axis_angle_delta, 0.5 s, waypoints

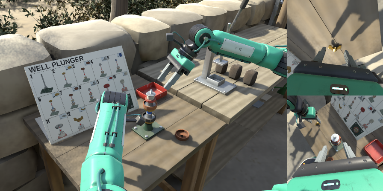R 681 169 226, 16 54 -83, 96 -28 0, 56. L 613 440 52, 6 10 -99, -87 49 0, 63. Camera 87 671 654, 69 -48 -54, -54 -84 5

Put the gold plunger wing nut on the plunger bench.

right position: 0.0 0.0 0.0
left position: 0.3 0.3 -3.4; rotation: -0.05 0.05 1.00 0.8
